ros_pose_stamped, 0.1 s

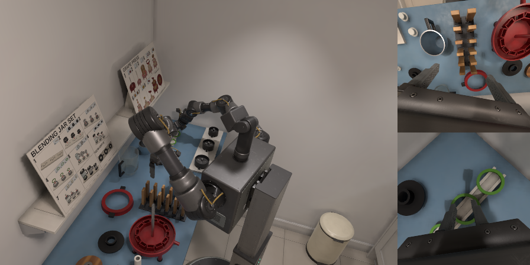R 725 -475 43, 49 -9 -86, -18 -98 0, 35. L 411 80 271, 0 0 -100, 0 100 0, 110. Base. Camera -281 976 1364, 39 -70 -60, -83 -55 10
right_pose: {position: {x: 0.7254, y: -0.4746, z: 0.0435}, orientation: {x: 0.962, y: -0.087, z: 0.259, w: 0.021}}
right_gripper: {position: 0.0346}
left_pose: {position: {x: 0.4106, y: 0.0798, z: 0.2707}, orientation: {x: 0.000, y: -1.000, z: 0.000, w: 0.000}}
left_gripper: {position: 0.1100}
base: {forward: 0.0000, left: 0.0000, turn_left: 0.000}

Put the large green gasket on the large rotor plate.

right_pose: {position: {x: 0.7255, y: -0.4748, z: 0.0316}, orientation: {x: 0.962, y: -0.087, z: 0.259, w: 0.021}}
left_pose: {position: {x: 0.4108, y: 0.0801, z: 0.2705}, orientation: {x: 0.000, y: -1.000, z: 0.000, w: 0.000}}
base: {forward: 0.0003, left: 0.0000, turn_left: 0.000}
